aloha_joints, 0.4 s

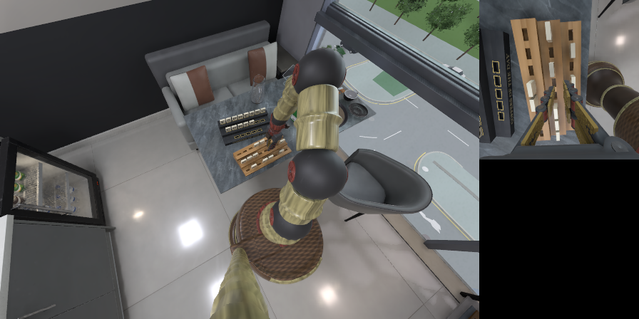R joints 22 19 41 98 0 22 -123, 477 -181 119, 0 0 -100, -98 -18 0, 19. Torso joints 255. Base. Camera 35 170 1017, 41 -14 -90, -31 -95 0
[0.388, 0.328, 0.714, 1.718, 0.009, 0.379, -2.144, 0.14, 0.255, 0.000, 0.000, 0.000]

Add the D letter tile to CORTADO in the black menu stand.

[0.434, 0.322, 0.771, 1.769, 0.021, 0.280, -2.223, 0.14, 0.255, 0.000, 0.000, 0.000]
